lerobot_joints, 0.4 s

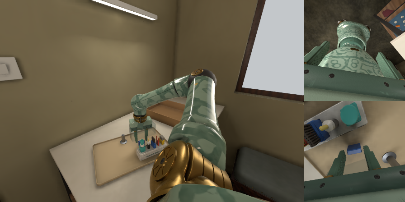R joints 55 118 -66 105 128 -74 71, 300 -610 47, 0 0 -100, 89 46 0, 42. L joints 145 21 -92 120 164 -98 126, 325 35 235, -12 -1 -99, 0 -100 1, 110. Torso joints 179. Base. Head -81 21. Camera 157 -92 470, 15 -92 -36, -99 -16 0
{"right_j1.pos": 54.5, "right_j2.pos": 118.5, "right_j3.pos": -65.8, "right_j4.pos": 105.4, "right_j5.pos": 127.7, "right_j6.pos": -73.7, "right_j7.pos": 70.9, "right_grip.pos": 38, "left_j1.pos": 144.6, "left_j2.pos": 20.9, "left_j3.pos": -92.0, "left_j4.pos": 120.4, "left_j5.pos": 163.9, "left_j6.pos": -98.0, "left_j7.pos": 125.5, "left_grip.pos": 100, "t1.pos": 178.7, "forward.pos": 0.0, "left.pos": 0.0, "turn_left.pos": 0.0, "pan.pos": -80.6, "tilt.pos": 20.8}

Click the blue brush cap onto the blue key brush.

{"right_j1.pos": 54.2, "right_j2.pos": 116.8, "right_j3.pos": -68.1, "right_j4.pos": 104.8, "right_j5.pos": 125.2, "right_j6.pos": -70.5, "right_j7.pos": 70.2, "right_grip.pos": 38, "left_j1.pos": 144.6, "left_j2.pos": 20.9, "left_j3.pos": -92.0, "left_j4.pos": 120.4, "left_j5.pos": 163.9, "left_j6.pos": -98.0, "left_j7.pos": 125.5, "left_grip.pos": 100, "t1.pos": 178.7, "forward.pos": 0.0, "left.pos": 0.0, "turn_left.pos": 0.0, "pan.pos": -80.6, "tilt.pos": 20.8}
